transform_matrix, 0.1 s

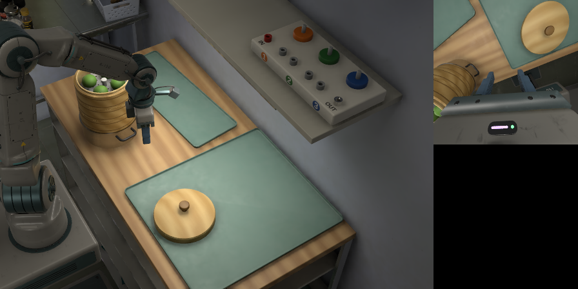R 415 66 220, 0 1 -100, -34 -94 -1, 52. Base. Camera -55 -1014 1442, 37 56 -74, 85 -53 2
matrix: 0.940 -0.340 -0.001 0.415 -0.340 -0.940 0.013 0.066 -0.005 -0.012 -1.000 0.220; gripper: 0.052
base: 0.000 0.000 0.000

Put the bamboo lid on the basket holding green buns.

matrix: 0.959 -0.282 0.006 0.422 -0.282 -0.959 0.009 0.013 0.003 -0.010 -1.000 0.199
